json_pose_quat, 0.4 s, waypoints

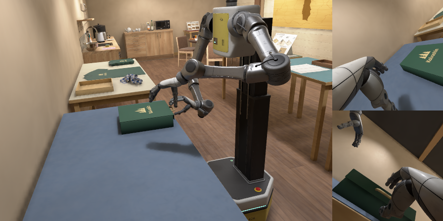R 430 -12 64, 93 -1 -37, 37 -1 93, 60, tips 12 13 134, 25 90 136, 7 89 135, -11 89 132. L 557 302 232, 21 -17 -96, -87 41 -26, 104, tips 9 10 133, 25 -112 135, 6 -113 135, -11 -113 132. Base. Camera 806 1484 649, -20 -91 -36, -97 24 -7
{"right": {"position": [0.430, -0.012, 0.064], "rotation": [0.397, 0.590, 0.582, 0.395], "gripper": 0.060, "thumb": [0.012, 0.013, 0.134], "index": [0.025, 0.090, 0.136], "middle": [0.007, 0.089, 0.135], "ring": [-0.011, 0.089, 0.132]}, "left": {"position": [0.557, 0.302, 0.232], "rotation": [0.043, -0.526, 0.840, -0.128], "gripper": 0.104, "thumb": [0.009, 0.010, 0.133], "index": [0.025, -0.112, 0.135], "middle": [0.006, -0.113, 0.135], "ring": [-0.011, -0.113, 0.132]}, "base": [0.000, 0.000, 0.000]}

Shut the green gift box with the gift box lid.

{"right": {"position": [0.409, -0.013, 0.067], "gripper": 0.059, "index": [0.024, 0.089, 0.136]}, "left": {"thumb": [0.008, 0.010, 0.133], "index": [0.024, -0.113, 0.134], "middle": [0.007, -0.113, 0.135]}}
